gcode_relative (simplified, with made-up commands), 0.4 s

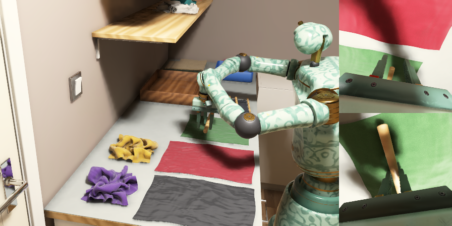R 557 -1 33, 1 0 -100, -100 5 -1, 18. L 563 154 79, 0 0 -100, 100 -5 0, 40. Base. Camera 466 1579 740, 16 -91 -39, -98 -19 3

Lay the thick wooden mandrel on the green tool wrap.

T1 G91 G1 X-1.4 Y0.6 Z-4.5 A0.0 B0.0 C0.0 S14.3
